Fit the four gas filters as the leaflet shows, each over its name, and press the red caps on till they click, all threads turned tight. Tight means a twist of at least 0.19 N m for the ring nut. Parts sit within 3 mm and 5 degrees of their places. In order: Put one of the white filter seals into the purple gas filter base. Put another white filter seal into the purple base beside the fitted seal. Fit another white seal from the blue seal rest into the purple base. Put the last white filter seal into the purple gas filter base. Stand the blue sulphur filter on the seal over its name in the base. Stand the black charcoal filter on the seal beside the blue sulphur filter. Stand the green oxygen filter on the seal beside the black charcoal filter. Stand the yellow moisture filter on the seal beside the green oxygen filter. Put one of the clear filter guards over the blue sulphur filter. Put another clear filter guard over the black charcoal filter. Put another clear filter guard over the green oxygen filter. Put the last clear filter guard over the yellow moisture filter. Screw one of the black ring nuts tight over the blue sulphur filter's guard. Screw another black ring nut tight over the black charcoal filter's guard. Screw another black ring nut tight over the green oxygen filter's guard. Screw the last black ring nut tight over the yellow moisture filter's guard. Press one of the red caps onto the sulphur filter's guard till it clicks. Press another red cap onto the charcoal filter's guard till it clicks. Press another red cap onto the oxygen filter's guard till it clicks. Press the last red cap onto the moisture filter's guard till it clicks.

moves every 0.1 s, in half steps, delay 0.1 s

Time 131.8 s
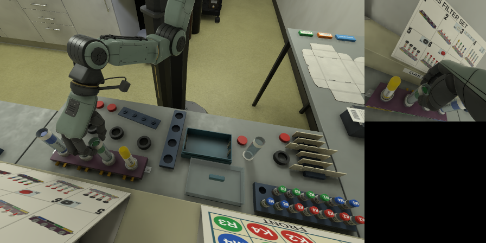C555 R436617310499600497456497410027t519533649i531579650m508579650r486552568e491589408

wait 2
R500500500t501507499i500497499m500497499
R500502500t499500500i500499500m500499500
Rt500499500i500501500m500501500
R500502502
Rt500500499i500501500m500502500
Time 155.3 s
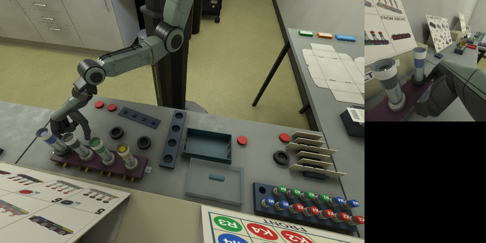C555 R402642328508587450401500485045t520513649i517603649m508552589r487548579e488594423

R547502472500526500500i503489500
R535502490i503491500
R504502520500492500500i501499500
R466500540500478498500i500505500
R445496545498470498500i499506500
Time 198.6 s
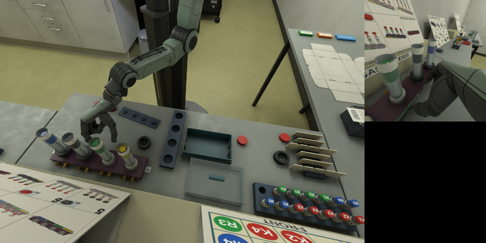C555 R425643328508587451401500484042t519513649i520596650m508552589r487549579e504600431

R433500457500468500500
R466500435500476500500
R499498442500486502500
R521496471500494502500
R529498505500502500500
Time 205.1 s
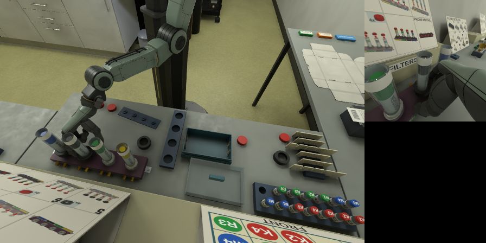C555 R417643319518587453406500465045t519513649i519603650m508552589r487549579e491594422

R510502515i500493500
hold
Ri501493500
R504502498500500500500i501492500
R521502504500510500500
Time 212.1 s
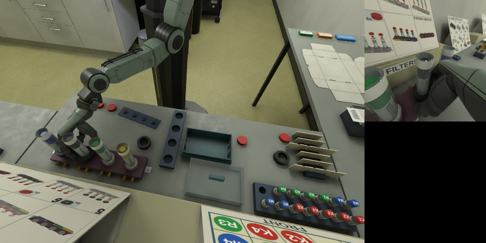C555 R413644314519587454407500462043t519513649i520599650m508552589r487549579e489593419

Rt500506500
Rt500505500i500495500
Rt500499500i500495500
Ri500495500
R500500500500498500500i500495500
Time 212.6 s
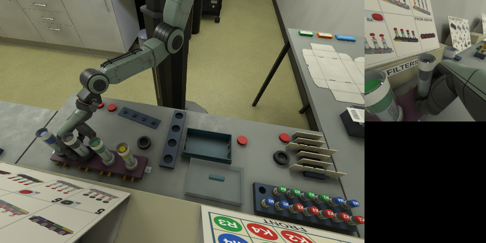C555 R413644314519587454407500462034t519518649i520591650m508552589r487549579e488592418

Ri500495500
Rt500503500i500497500
Rt501512499i501489498m500500498r500500498
Rt501521497i502480495m500500496r500500496
Rt501523496i503477494
R502500502500508500500t502524496i504476494m500500496r500500496
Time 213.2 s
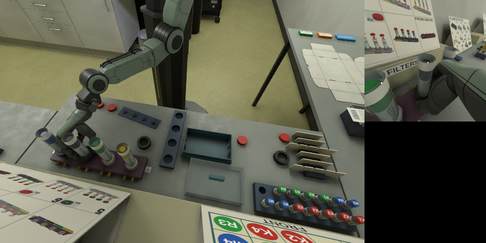C555 R413644314519587454408500462030t519520649i519587650m508552587r487549577e488592418

R502500502500520500500m500500496r500500497
R504500502500528500500m500500496r500500497
R504500502500532500500i502476494m500500496r500501497
R504500502500534502500
R504502502500536502500t508522496m500500496r500501497
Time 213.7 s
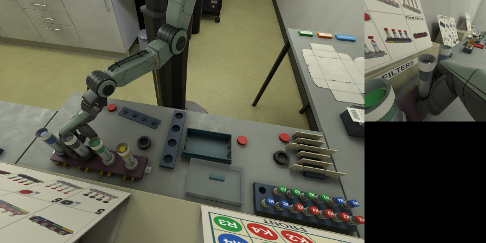C555 R414643314510587451402501482029t514521648i521588650m508552581r487549572e492593418

R504502502500536502500
R504502502500536502500t512523496m500501497r500501497
R506502495500536502500
R505502493500536500500t513523496m500502498r500501498
R503502492500530500500
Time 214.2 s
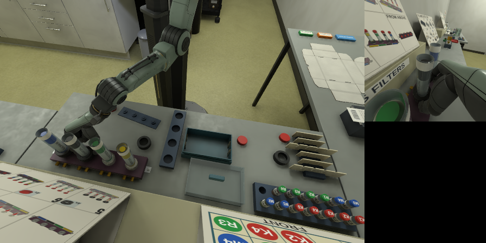C555 R414643315493587450401500514029t511522647i520587650m508553577r487551568e495593415

Rt516522497r500501499
R501500488
hold
Rt517521497i503478495
Rt510512499i501487498
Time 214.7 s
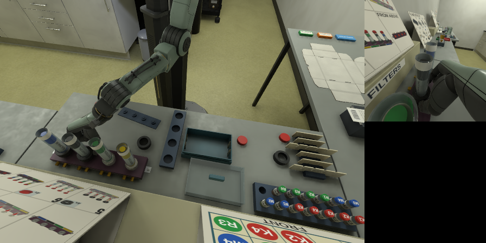C555 R414644316489587452403501522028t512523647i519586650m508554575r487552567e496593413

R499500488t501501500i500499500
Rt500499500i500501500
R499502492
Rt501500500
Rt501500500i501500500
Rt500496500i500503500
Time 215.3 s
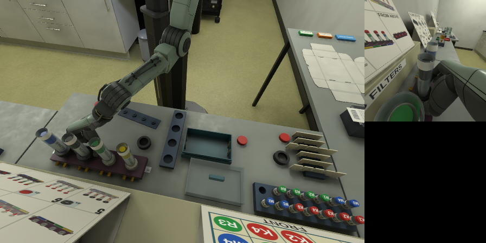C555 R414644315489587451403500523032t512520647i519590650m508554575r487552567e496592413

Rt504492501i500509500m500499506r500498505
Rt506491501i500511499m500497509r500497508
Rt506495501i500506500m500499510r500498509
Rt504500501m500500507r500499507
R501496510m500501505r500500505
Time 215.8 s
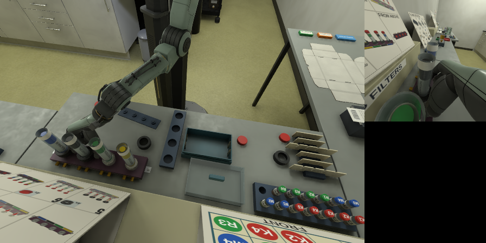C555 R414644314488587451403500523045t518512649i519600650m508552585r487549575e496592412

R505492526
R511486545m500500502
R519478558500498500500
R539476558500490500500
R565480541500478500500
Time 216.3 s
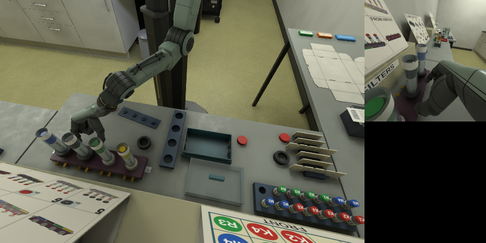C555 R418640325489587451402500522043t519514649i519599650m508553589r487549579e500596421

R585488525500468500500
R592496512500466500500
R595502507500466500500
R595508503500464500500
R595512501500464498500
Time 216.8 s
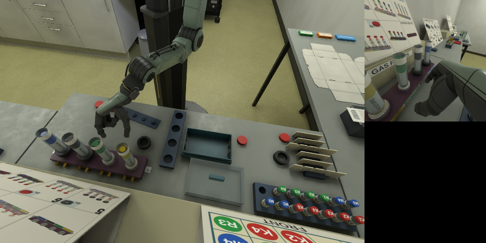C555 R442638331503587451400499493043t519514649i519599650m508553589r487549579e512602438

R593516500498466498500
R580522499498470498500
R556526498500480498500
R532522496500488498500
R514512498
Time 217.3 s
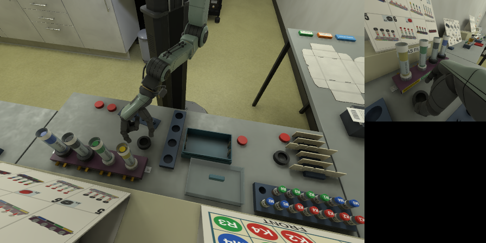C555 R463643331515587453405500468043t519514649i519599650m508553589r487549579e518603448

hold
hold
hold
R500512500
R500524498
R500528498
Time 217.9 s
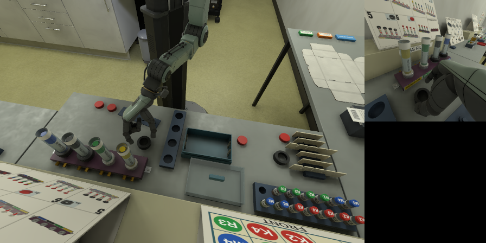C555 R464645331517586453406500467043t519514649i519599650m508553589r487549579e519603449

R502524500i500499500
R502520502t500504500i500496500
R500512500i500495500
R500508500i500495500
Rt500504500i500495500
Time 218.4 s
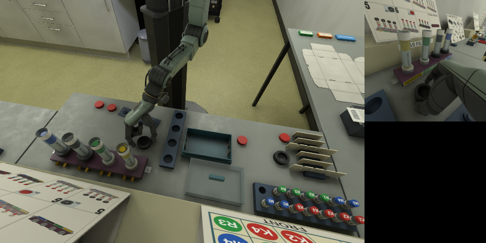C555 R464651331517587453406500467039t519516649i519596650m508553589r487549579e519603449

R500502500i500494500
Rt500504500i500494500
Rt500505500i500494500
Rt500500499i500498499
Rt500507499i501492499m500500499r500500499
Rt500515497i502485497m500500496r500500496
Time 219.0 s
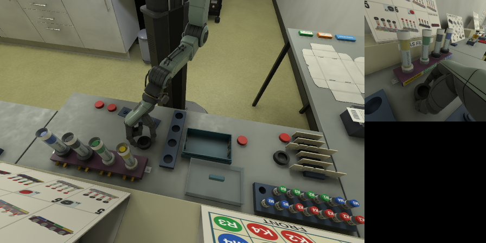C555 R464651331517586453406500467033t520519649i519589650m508553589r487549579e519603449

R500498500t501521497i503480496
R498480500m500500496r500500496
R492456499t501521497i503480496m500500496r500500497
R480432498500498500500m500500496r500500497
R469414495500496502500m500500496r500501497
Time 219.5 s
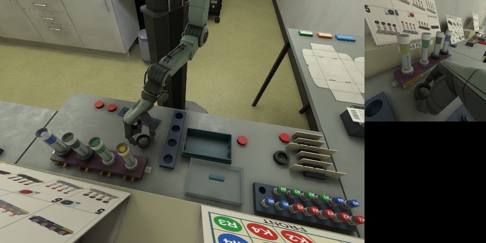C555 R463647331517586452406500467031t520520649i520587650m508553584r487549574e519603449

R463406490500494500500
R456406489m500500496r500501497
R454408485502496500500
R454412481502494500500t502520496m500500497r500501497
R449416474m500501498
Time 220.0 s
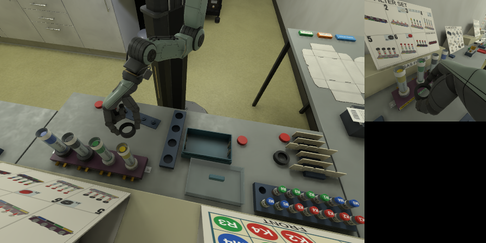C555 R453622328518587453407500464031t519520649i520587650m508553578r487550570e512602439

R446422464500496500500
R446444448500496500500
R446468436500496502500
R463494440
R483512456
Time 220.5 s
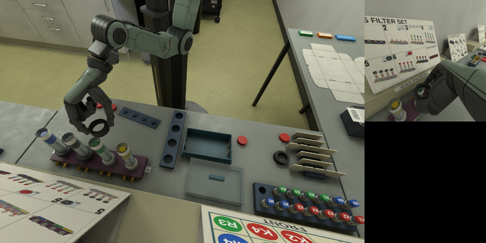C555 R438605316520587455409500459031t519520649i520587650m508554576r487551568e497596420

R496514478498500500500
hold
hold
hold
R500516498
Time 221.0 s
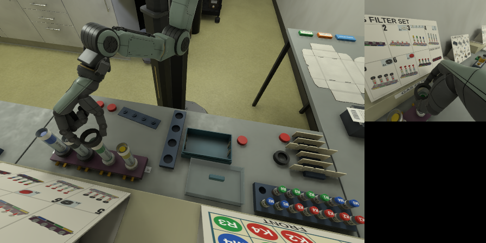C555 R436606310521587454409500459031t519520649i520587650m508554576r487551568e495594417

R502528498
R502534500502500500500
R500536500
R500550500t503520497r500501499
R500562500
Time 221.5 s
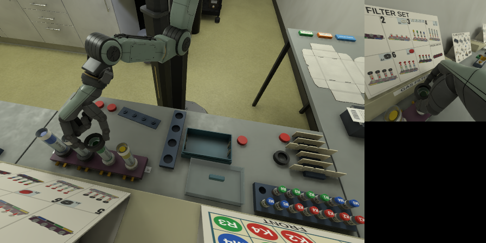C555 R436614310521587455409500459031t519520649i520587650m508554576r487551568e496595418

R500568500
R500568500
R500566500
R500564500
R500554500
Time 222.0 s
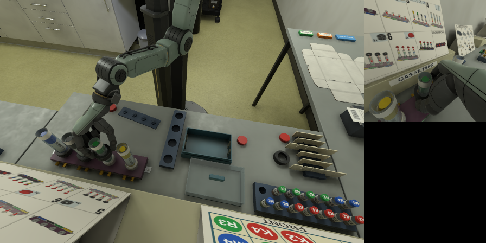C555 R435632310521587455409500459031t521520649i520587650m508554576r487552567e499596421

R500540500
R500528502
R500520502
R500512500
R502506500
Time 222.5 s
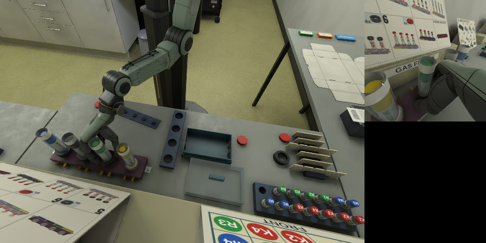C555 R435642310520587455409500459031t521520649i520587650m508554576r487552567e499597422

hold
hold
R504506500500516500500
R504506502500532500500
R506506501502536500500
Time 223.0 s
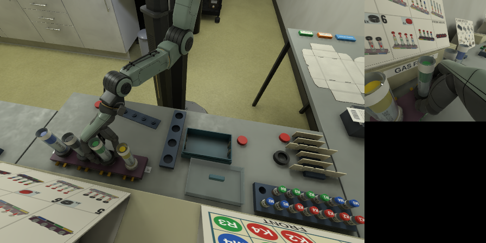C555 R435642310518587454407500463031t521520649i520587650m508554576r487552567e500597422

R506506499502536500500
R506506499502538500500
R506506499502536498500t500515498i501485497
R504504500500522500500t500505499i500495499
Rt500499500i500501500
